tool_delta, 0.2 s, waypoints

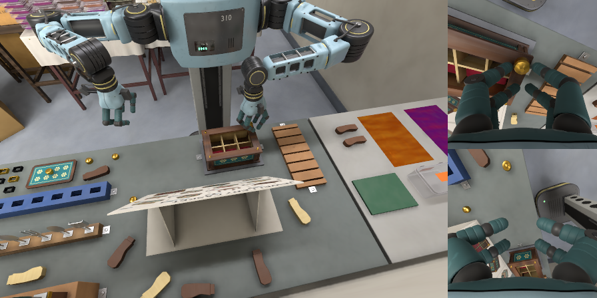R -323 510 473, 0 100 0, 10 0 100, 35, tips 19 -25 110, 19 26 110, -19 26 110, -19 -26 110. L 105 595 518, 9 99 -7, 86 -4 51, 28, tips 19 22 131, 19 -22 131, -19 -11 128, -19 12 128. Base. Camera 691, 0 82 57, 100 1 0

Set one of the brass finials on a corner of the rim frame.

R500500500t500500500i500500499m500500499r500500500 L497501478502506499505t500502500i500497500m500489502r500510502 B500500500
